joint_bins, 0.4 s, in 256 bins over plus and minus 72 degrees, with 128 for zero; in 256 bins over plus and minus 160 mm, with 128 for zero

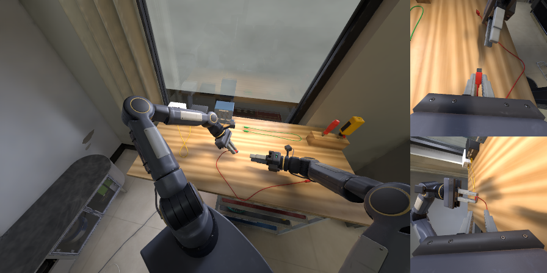R joints -18 64 -2 79 61 64 128, 461 169 118, -31 89 -34, 31 -25 -92, 24. L joints 76 41 64 108 -17 44 -77, 440 271 100, 26 -63 -73, -91 -42 4, 14. Torso joints 470. Base. Camera 27 59 702, 46 49 -75, 73 -69 0

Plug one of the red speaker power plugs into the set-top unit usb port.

137 124 134 128 118 130 78 56 126 115 112 118 130 129 153 0 128 128 128 128
